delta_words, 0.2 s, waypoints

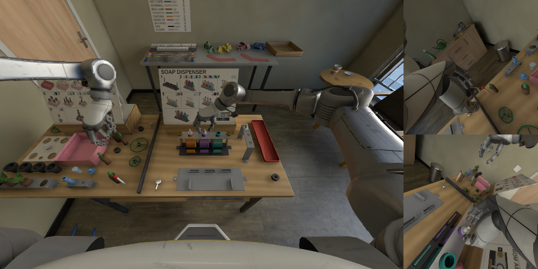R 16 521 466, -6 100 -1, -99 -6 -11, 34, tips 14 26 134, 26 76 136, 6 75 135, -11 43 71. L -371 413 336, 1 100 0, 21 0 98, 42, tips 14 -21 134, 25 -80 136, 7 -79 135, -11 -44 71. Base. Head 0 50. Camera 686, 0 77 64, 100 0 0

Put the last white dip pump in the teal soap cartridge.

R right 12 up 26 away 2 open 1t500500500i500500500m500500500r500500500 L right 0 open 1t500500499i500500500m500500500r500500500 B500500500 E500500
